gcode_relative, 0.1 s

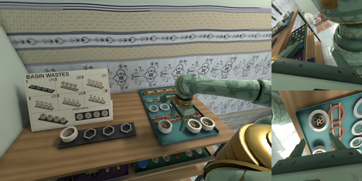R 306 -463 82, -1 0 -100, 85 -53 0, 79. L 272 37 -18, -35 -82 -45, -53 57 -63, 110. Base. Head -43 33. Camera 170 -61 503, 61 -57 -54, -68 -73 0

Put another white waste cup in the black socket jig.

T1 G91 G1 X11.0 Y8.4 Z-0.7
